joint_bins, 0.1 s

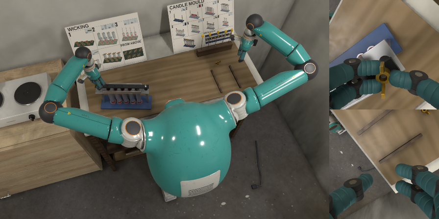R joints 86 111 -52 117 -64 100 -115, 329 -401 1122, 2 1 -100, 85 -52 1, 27, tips 0 -22 146, 12 21 147, -12 21 146. L joints 106 92 -85 107 -69 90 72, 413 349 1051, -6 -3 -100, 82 56 -6, 6, tips 0 14 129, 12 -10 130, -12 -9 130. Torso joints 470. Base. Camera -417 200 2193, 46 -11 -88, -27 -96 -2

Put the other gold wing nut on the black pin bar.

128 128 128 128 128 128 128 54 128 128 128 128 128 128 128 128 128 130 127 127 129 127 130 86 0 128 128 128 128 128 128 128 128 128 127 128 128 128
